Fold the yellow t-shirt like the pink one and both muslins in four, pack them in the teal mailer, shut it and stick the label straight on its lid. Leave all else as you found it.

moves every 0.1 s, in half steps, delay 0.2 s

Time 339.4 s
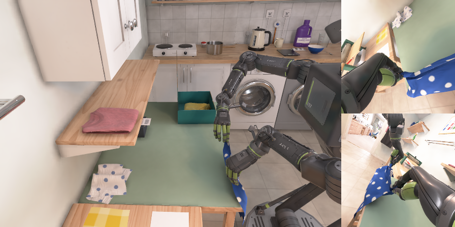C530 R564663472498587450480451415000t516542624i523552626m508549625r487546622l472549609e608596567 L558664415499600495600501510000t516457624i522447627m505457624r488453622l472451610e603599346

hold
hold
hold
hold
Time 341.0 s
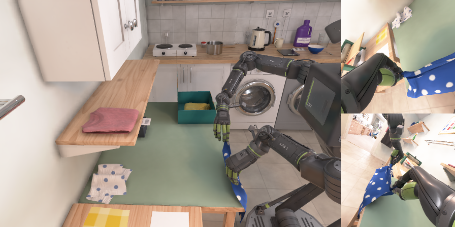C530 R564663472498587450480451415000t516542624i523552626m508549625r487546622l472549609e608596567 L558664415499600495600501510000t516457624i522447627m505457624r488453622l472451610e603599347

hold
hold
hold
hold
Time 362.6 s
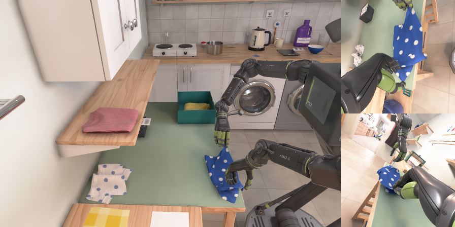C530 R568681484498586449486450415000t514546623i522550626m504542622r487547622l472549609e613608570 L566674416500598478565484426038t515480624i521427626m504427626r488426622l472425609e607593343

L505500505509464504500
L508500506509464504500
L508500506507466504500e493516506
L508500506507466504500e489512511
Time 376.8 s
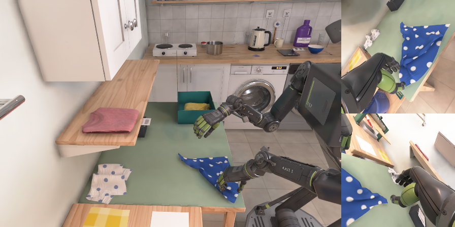C530 R535653469446583488438451438039t515520624i521574625m504574625r488575621l473577609e631667515 L558679416500600500587500451039t515480624i521426626m504426626r488426622l473424609e610600340

R493472489502496537500
R493472489502494537500
R493472489501494535500
R493474489503496532500
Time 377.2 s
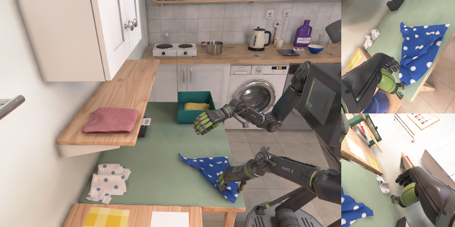C530 R532646466426566487456437436039t515520624i521574625m504574625r488575621l473577609e635668517 L558679416500600500587500451039t515480624i521426626m504426626r488426622l473424609e610600340

R497484495502498522500
R500494500
hold
hold
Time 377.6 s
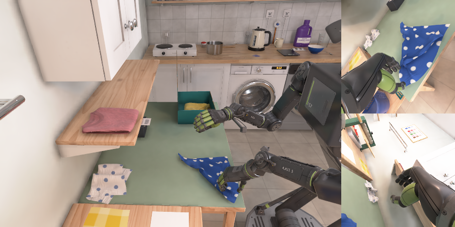C530 R530642465415550486471431434039t515520624i521574625m504574625r488575621l473577609e636669520 L558679416500600500587500451039t515480624i521426626m504426626r488426622l473424609e610600340

hold
hold
R501498504
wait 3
R502496501
R504494499499498502500
R505488495497494505500
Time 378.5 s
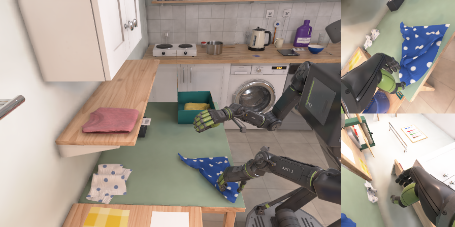C530 R530642465415550486470431434039t515520624i521574625m504574625r488575621l473577609e636669520 L558679416500600500587500451039t515480624i521426626m504426626r488426622l473424609e610600340

R507482488498492507500
R511474480496490509500
R515466477495486512500e490494509
R518460474493484512500
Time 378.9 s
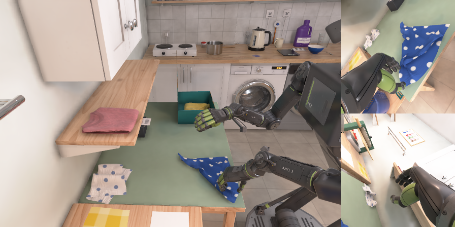C530 R531639462414547481476429434039t515520624i521574625m504574625r488575621l473577609e635668522 L558679416500600500587500451039t515480624i521426626m504426626r488426622l473424609e610600340

R521456471490482515500e486492516
R523452471488482518500e484490519
R526448474488482518500e483488521
R529446476486482518500e483486523
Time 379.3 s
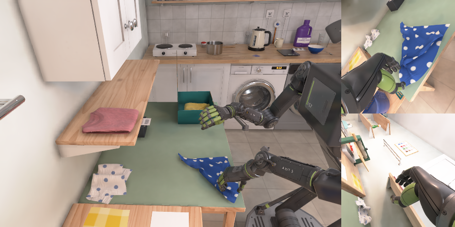C530 R535630456412536468492423437039t515520624i521574625m504574625r488575621l473577609e633667524 L558679416500600500587500451039t515480624i521426626m504426626r488426622l473424609e610600340

R528444480482484517500e482484526
R527444484481486515500e481482528
R526446489481488513500e479482529
R522450496478492510500e479480530
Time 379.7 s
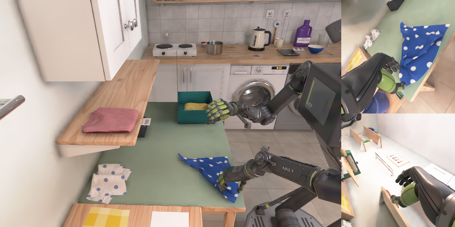C530 R540618450414520454509416446039t515520624i521574625m504574625r488575621l473577609e630664528 L558679416500600500587500451039t515480624i521426626m504426626r488426622l473424609e610600340

R518456504479494506500e479478530
R512462507480498503500e480476532
R505470511481502499500e480474532
R498480515483504492500e481474530
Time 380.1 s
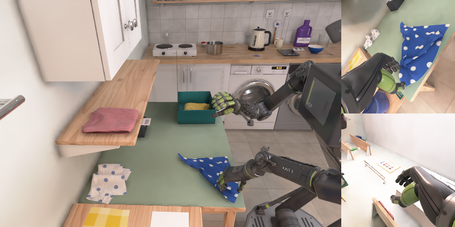C530 R544608449416507447517410460039t515520624i521574625m504574625r488575621l473577609e626661534 L558679416500600500587500451039t515480624i521426626m504426626r488426622l473424609e610600340

R491490519488506487500e483476528
R485502521491508482500e484478525
R480516520494510479500e486478525
R480528520500512475500e488476524
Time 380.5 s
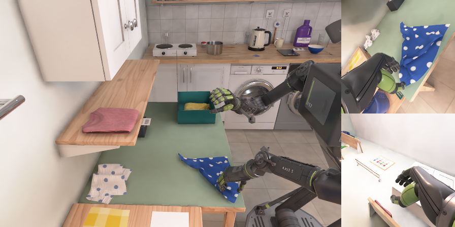C530 R543606452414508449509405469039t515520624i521574625m504574625r488575621l473577609e622655541 L558679416500600500587500451039t515480624i521426626m504426626r488426622l473424609e610600340

R480538520505514472500e490474525
R480548520509512471500e490476523
R485554521511512470500e492478523
R489558520514510469500e492476523
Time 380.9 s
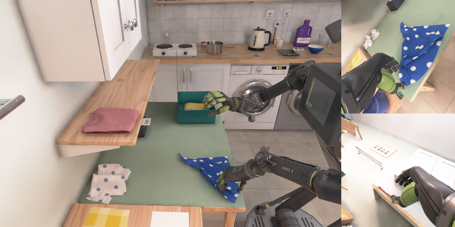C530 R537614456413526458488406468039t515520624i521574625m504574625r488575621l473577609e620650547 L558679416500600500587500451039t515480624i521426626m504426626r488426622l473424609e610600340

R496558518516508469500e491476521 L502496501
R499560519517508471500e493478519
R505558517517506472500e495482518
R507552517518504474500e496482516
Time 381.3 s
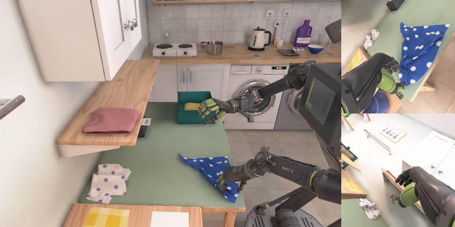C530 R535628461419549468465416460039t515520624i521574625m504574625r488575621l473577609e618645551 L558679416500600500587500451039t515480624i521426626m504426626r488426622l473424609e610600340

R510548516517502477500e497484513
R510540516514502482500e497486511
R511534511512500484500e496490509
R511524509511500487500e498492507
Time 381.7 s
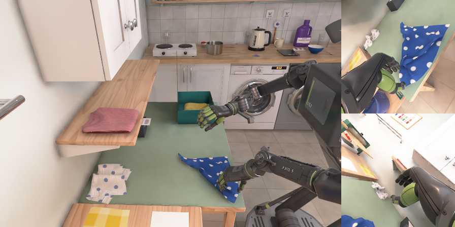C530 R537641464429566478450429450039t515520624i521574625m504574625r488575621l473577609e617642555 L558679416500600500587500451039t515480624i521426626m504426626r488426622l473424609e610600340

R508516508508500490500
R505508505
hold
hold
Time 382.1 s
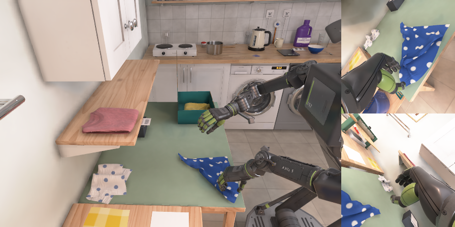C530 R538646466435574483444438446039t515520624i521574625m504574625r488575621l473577609e617640556 L558679416500600500587500451039t515480624i521426626m504426626r488426622l473424609e610600340

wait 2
R513512503499508488500 Lt500499500i500501500m500501500r500501500l500501500
R524528504496516476500 L501500502498498501500
R528536503495518472500
R526534503495520472500
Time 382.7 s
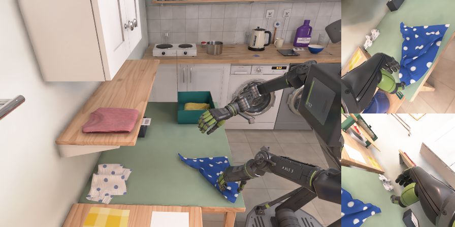C530 R539648467437576484440440447039t515520624i521574625m504574625r488575621l473577609e617640556 L558679416500600500587500451039t515480624i521426626m504426626r488426622l473424609e610600340

R526534503495520472500 L500500500
R526534503495520472500
R526534503495520472500
R526534505495518472500 L501500502
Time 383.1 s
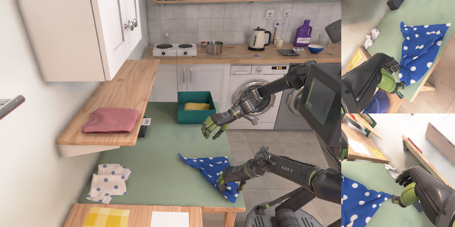C530 R545656468452587489422452459039t515520624i521574625m504574625r488575621l473577609e617644552 L558680416500600499587500452037t515480624i521427626m504427626r488426622l473425609e610601340

R526540505499518473500 L501502502501498502500
R526544505503518472500 L499502502
R528546503505518472500 L498504501500498500500
R526548503505516472500e494508477 L498506501
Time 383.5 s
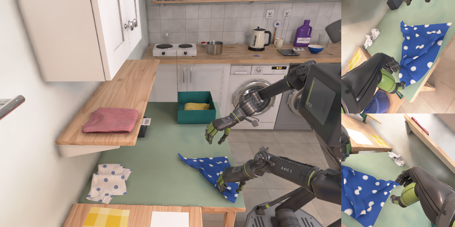C530 R551665468470595492409469473039t515520624i521574625m504574625r488575621l473577609e618648548 L558680416500600500588500452037t515480624i521427626m504427626r488426622l473425609e610601341

R528550503505516472500e494508479 L498506501500496500500
R526548503503516474500 L499506502
R522550504503514481500 L499510502500498500500
R514550505503510489500 L499514502
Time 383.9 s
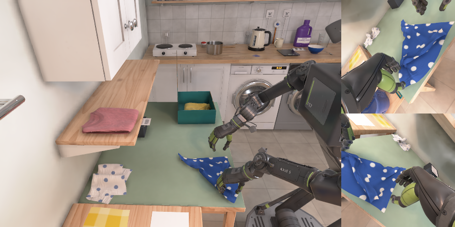C530 R557676469490599498402490484039t515520624i521574625m504574625r488575621l473577609e617650543 L557682416500600500589500454037t515480624i521427626m504427626r488426622l473425609e609602341

R507530504 L501510502
R505510503
R502498501 L502498501
hold
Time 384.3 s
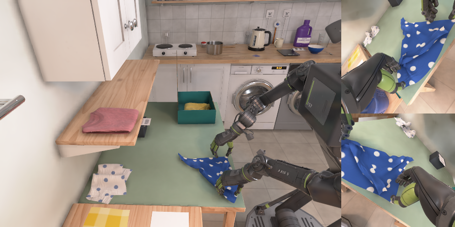C530 R561686470500600500400500491039t515520624i521574625m504574625r488575621l473577609e619653540 L556685416500600500589500454037t515480624i521427626m504427626r488426622l473425609e608604342

hold
hold
R501506502 L500506500
R501514502498502499500 L501512502
R502518501 L501516502
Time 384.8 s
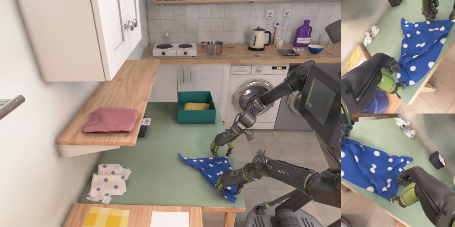C530 R561686470500600500400500491039t515520624i521574625m504574625r488575621l473577609e619653540 L556685416500600500589500454037t515480624i521427626m504427626r488426622l473425609e608604342

R502516501 L499514502
hold
R502502501
L503498503
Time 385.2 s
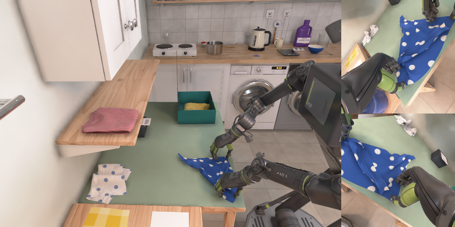C530 R561689470501600499400501492039t515520624i521574625m504574625r488575621l473577609e620654540 L556688416500600500589500455037t515480624i521427626m504427626r488426622l473425609e608606343

hold
L502498501
hold
L502500501
R501502502 L502504501
R501504502 L502506501
R502506501 L502506501
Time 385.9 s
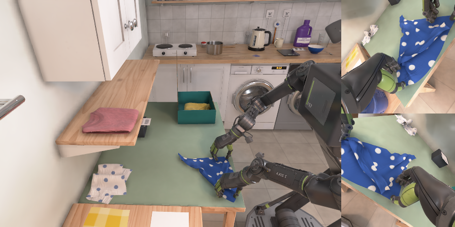C530 R561690470501600499400500492039t515520624i521574625m504574625r488575621l473577609e621654540 L556688416500600500589500455037t515480624i521427626m504427626r488426622l473425609e608606343

R502506501 L502504501
R502508501 L502506501
Lm500499500
hold
